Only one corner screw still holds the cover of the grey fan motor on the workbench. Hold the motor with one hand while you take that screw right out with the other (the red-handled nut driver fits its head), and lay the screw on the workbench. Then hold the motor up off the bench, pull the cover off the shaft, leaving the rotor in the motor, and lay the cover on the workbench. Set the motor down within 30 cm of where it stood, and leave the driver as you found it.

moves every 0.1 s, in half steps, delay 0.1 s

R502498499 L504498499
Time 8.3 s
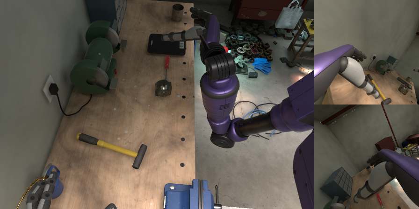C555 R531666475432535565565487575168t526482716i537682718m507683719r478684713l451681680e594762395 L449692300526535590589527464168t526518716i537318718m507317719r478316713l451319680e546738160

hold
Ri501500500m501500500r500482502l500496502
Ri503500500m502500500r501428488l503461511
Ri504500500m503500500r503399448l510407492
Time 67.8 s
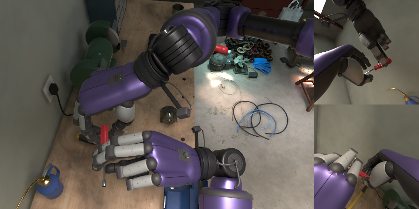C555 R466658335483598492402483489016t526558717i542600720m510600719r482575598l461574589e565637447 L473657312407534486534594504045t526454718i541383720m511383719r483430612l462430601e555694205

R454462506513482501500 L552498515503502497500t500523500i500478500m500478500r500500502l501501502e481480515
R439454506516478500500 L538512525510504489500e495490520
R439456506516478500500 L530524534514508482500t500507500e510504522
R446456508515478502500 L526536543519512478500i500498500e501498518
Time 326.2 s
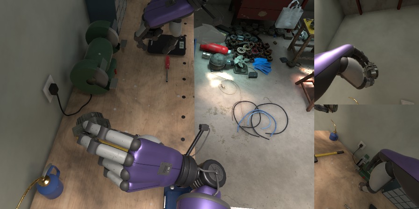C555 R502671441483598503402483489039t527534716i528621704m511576630r483570616l463568604e664586487 L465648330411511545534581547070t525468718i542370719m511374719r482425598l461427589e527660196

R472432418499490502500t500502494i501491499 Lt507449487
R467438416499488504500t501503495e384624500
R461442413499488504500t502511492i501494499e369622491
R458448410499488504500t502512492e354620479
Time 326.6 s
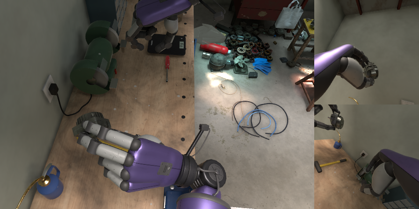C555 R495656424481598503403482482026t527541703i530610698m511576630r483570616l463568604e650602489 L465648330412512545534581547070t525468718i542370719m511374719r482425598l461427589e527660196

R455450408499488504500t501509496i500497500e347606468
R453452409501488504500t501505499e347590460
R453450409499488504500t500505500e351570453
R456450410499488504500t500504499i500497498m500500499r500500499
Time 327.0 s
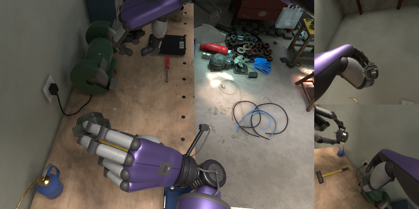C555 R485646405480598502405481474011t529554696i530606698m511576630r483570616l463568604e625620485 L465649331412512545535581547070t525468718i542370719m511374719r482425598l461427589e527660196

R456452410500488506500t501511497i502489495m500500496r500501496l501501497
R456450410500490506500t500501499i500497499m500501500r500501500l501500500
R456450410500490506500t501507498i501493498m500501498r500501497l500500498
R456450410500488506500t500497502i499506503m499501503r500500502l500499502
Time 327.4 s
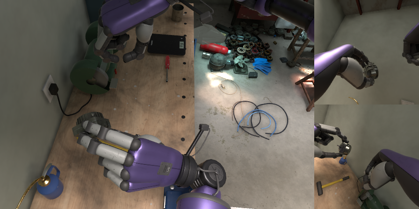C555 R473635383478598500408480466001t530561694i531601696m511576628r483571614l463569603e593627472 L465648331411512545534581547070t525468718i542370719m511374719r482425598l461427589e527660196

R458452410500488506500 Lt508449487
R458452412498490507500t499496502m499500503
R459454414498490509500i500502500r499500501
R470464419498492509500e428498438
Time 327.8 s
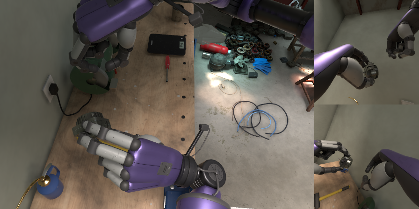C555 R463626367477597499411478459005t530560695i531605698m511577630r483571615l463568604e577626462 L465648331411511545534581547070t526468718i542370719m511374719r482425598l461427589e527660196

R484478426498494507500m499500500e445500450
R505498434498496507500
R520514443
R528524449i501500500
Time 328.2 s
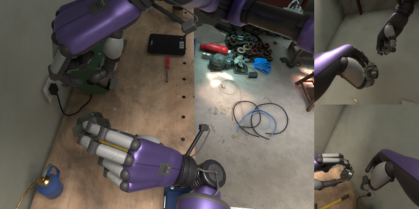C555 R459621349475597498414477455006t529559696i531605698m510576630r482570616l463568605e564624451 L465648330411511545534581547070t526468718i542370719m511374719r482425598l461427589e527660196

R527526454m499500500
R521526463
R514526474i501500500
R505526486m499500500
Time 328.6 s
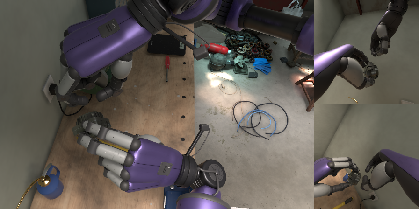C555 R463626341473596498414474455006t529559696i532605698m509576630r482570616l463568605e563627449 L465648330412512545534581547070t526468718i542370719m511374719r482425598l461427589e527660196

R498522494i499500500
R499512498i499500500
hold
Ri501500500
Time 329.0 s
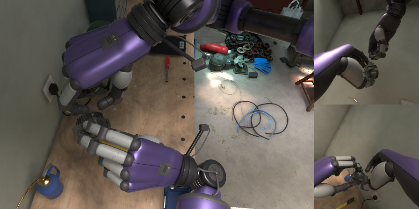C555 R463632339473596497414475455006t529559696i532605698m508576630r482570616l463568605e564630448 L465648331412512545535581547070t526468718i542370719m511374719r482425598l461427589e527660196

hold
R504498499
hold
hold
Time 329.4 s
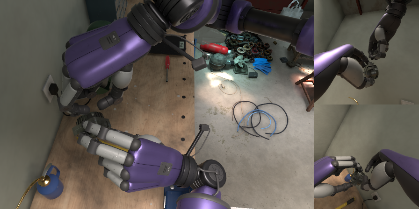C555 R463631339473596497414475455006t529559696i534605698m508576630r482570616l463568605e564630448 L465648330412512545534581547070t526468718i542370719m511374719r482425598l461427589e527660196

hold
hold
R501506498
R499516496
R497522497
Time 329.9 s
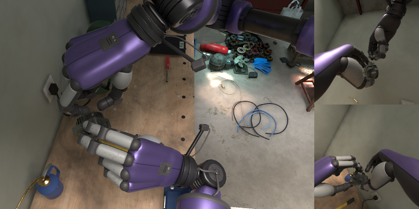C555 R463633339473596497414475455006t529559696i534605698m508576630r482570616l463568605e564630448 L465648330412512545534581547070t526468718i542370719m511374719r482425598l461427589e527660196

R497518497
R499514496m501500500
R501510498
R502504499
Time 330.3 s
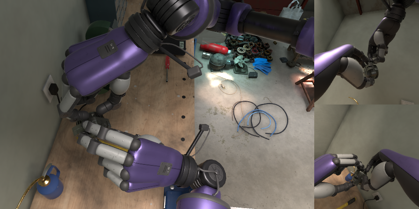C555 R461637338473596497414475455006t529559696i534605698m509576630r482570616l463568605e564633448 L465648330412512545534581547070t526468718i542370719m511374719r482425598l461427589e527660196

Ri499500501
R504498499i498501501
Rt500504500i498501500
Rt500505500
